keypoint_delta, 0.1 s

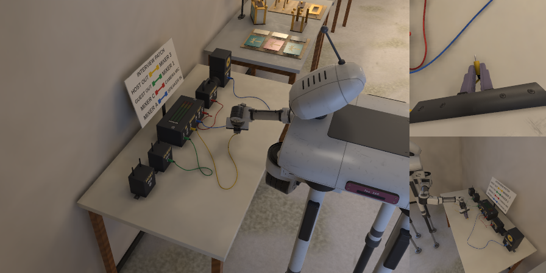R 168 1311 1570, 7 86 50, 99 -1 -13, 11. Base. Camera 1361, 0 65 76, 100 0 0

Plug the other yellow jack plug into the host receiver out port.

R469487451492502494472502503 B500500500
